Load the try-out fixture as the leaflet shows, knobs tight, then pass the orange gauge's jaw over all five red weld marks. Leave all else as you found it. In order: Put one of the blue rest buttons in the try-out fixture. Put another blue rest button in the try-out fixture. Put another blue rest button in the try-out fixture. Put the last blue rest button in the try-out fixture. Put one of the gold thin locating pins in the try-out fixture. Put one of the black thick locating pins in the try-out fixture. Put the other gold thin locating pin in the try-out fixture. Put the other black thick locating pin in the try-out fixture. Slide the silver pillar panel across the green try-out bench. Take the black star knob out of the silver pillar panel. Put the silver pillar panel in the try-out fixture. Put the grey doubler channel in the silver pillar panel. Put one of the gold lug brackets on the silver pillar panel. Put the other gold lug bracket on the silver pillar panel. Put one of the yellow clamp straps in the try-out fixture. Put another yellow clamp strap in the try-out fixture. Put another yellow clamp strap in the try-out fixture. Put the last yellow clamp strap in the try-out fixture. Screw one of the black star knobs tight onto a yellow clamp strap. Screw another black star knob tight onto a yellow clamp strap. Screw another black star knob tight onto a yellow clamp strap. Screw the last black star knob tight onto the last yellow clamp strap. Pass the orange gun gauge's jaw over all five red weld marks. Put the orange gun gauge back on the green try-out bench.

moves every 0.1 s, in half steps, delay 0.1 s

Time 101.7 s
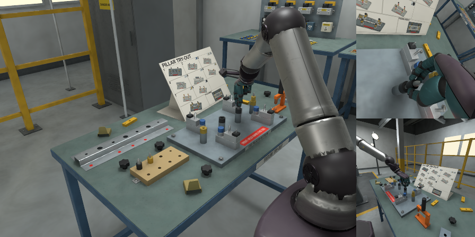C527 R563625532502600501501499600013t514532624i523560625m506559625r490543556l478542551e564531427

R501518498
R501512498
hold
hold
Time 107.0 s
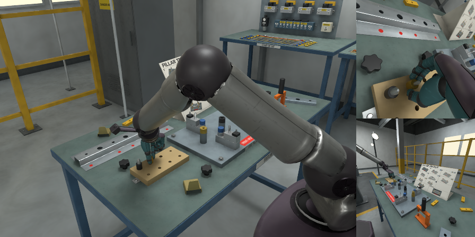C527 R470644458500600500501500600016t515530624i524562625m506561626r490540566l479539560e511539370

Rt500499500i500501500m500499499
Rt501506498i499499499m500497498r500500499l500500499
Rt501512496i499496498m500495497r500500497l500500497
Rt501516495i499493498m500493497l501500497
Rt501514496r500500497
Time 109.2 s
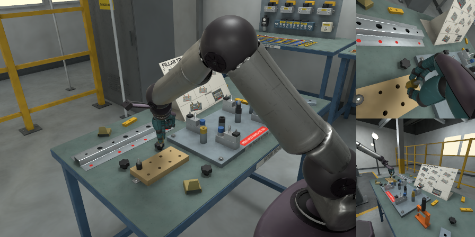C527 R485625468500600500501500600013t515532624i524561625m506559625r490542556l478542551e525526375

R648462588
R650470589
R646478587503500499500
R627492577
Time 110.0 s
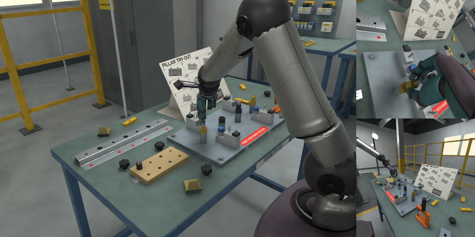C527 R520621490500600501500499600013t515532624i524561625m506559625r490542556l478542551e541519392

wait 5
R501500498
hold
hold
R501508498t500513497m500494498r500501499
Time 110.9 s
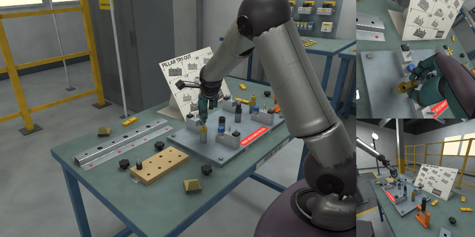C527 R521621490500600501500499600013t515532624i524561625m506559625r490542556l478542551e541519392

R501516498502500501500
R501522498
R500522500
R503522499
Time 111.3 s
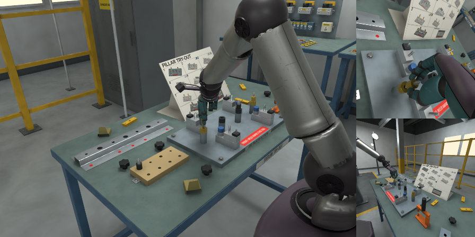C527 R520624490500600502500498600013t515532624i524561625m507560625r490543556l478542551e540520393

R503522499
R503522499501500503500
R501518498
R501512498
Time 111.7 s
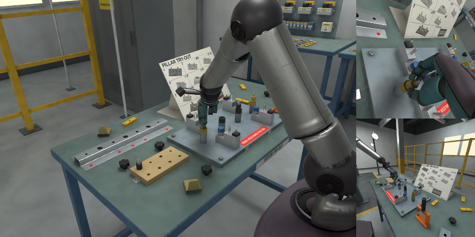C527 R520628490499600502501498600013t515532624i524561625m507560625r490543556l478542551e538521394

hold
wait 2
R503502499t501506498i499496499m500496499
R503494499t501500500i500500501m500499500
R501474498t500498500i500502500m500502500
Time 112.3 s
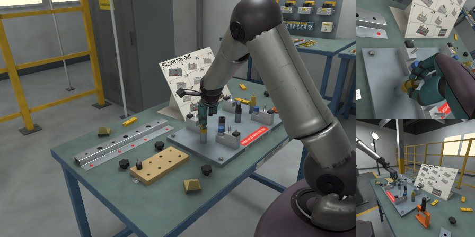C527 R520628490499600502501498600015t515531624i524561625m507560626r490543556l478542551e538521394

R497450496t500496500i500504500m500504500
R492424493t500493500i500508499m500509499r500499502l500499501
R483412486i500506500r500497503l500498504
R468418475t500497500m500505500r500498506l500499503
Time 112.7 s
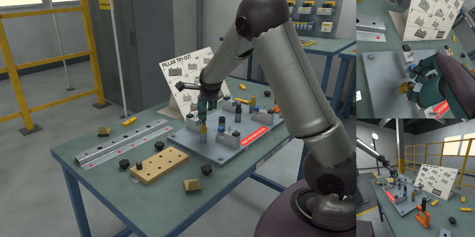C527 R519619489499600502500498600029t515525624i524569625m507568625r490541557l478540553e542518390

R453430465r500499504l501499506
R436452455498500499500
R424474447r500500502l501499504
R413498438r500500502
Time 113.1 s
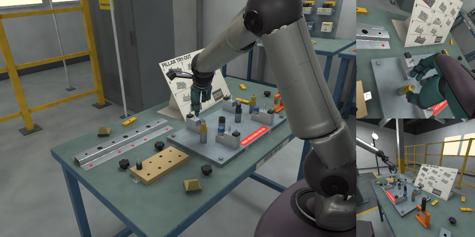C527 R510610483499600502501498600030t515524624i524569625m507570625r490540562l479539559e542516382

R401518432r500500502
R391538424498500499500r500500502
R382552417r500500502
R376562414r500500502
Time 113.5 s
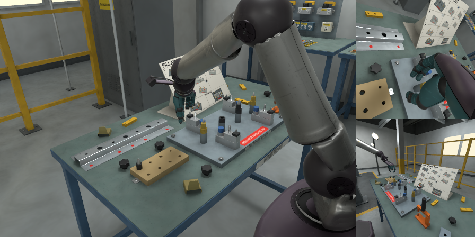C527 R491615470500600501501499600030t515524624i524569625m507570625r490540565l479539559e534519376

R372566409
R370568408
R374568410497500501500
R389560420
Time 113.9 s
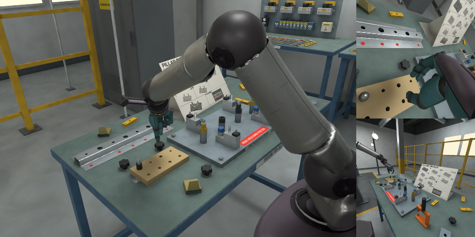C527 R470626456500600500501500600030t515524624i524569625m507570625r490540566l479539560e521528368

R408550435
R441532458
R470516476
hold
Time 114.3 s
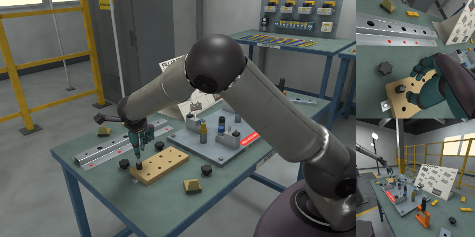C527 R461631449500600500501500600030t515524624i524569625m507570625r490540566l479539560e515534365

hold
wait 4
R504496502
hold
hold
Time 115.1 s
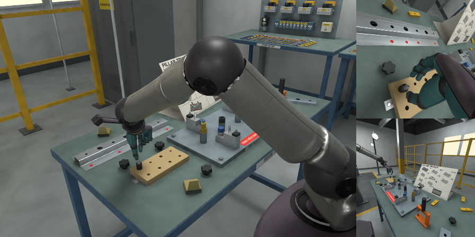C527 R460631449500600500501500600030t515524624i524569625m507570625r490540566l479539560e515534365

R506522501
R506546501
R506566501
R504568500t500505500i500495500m500495500
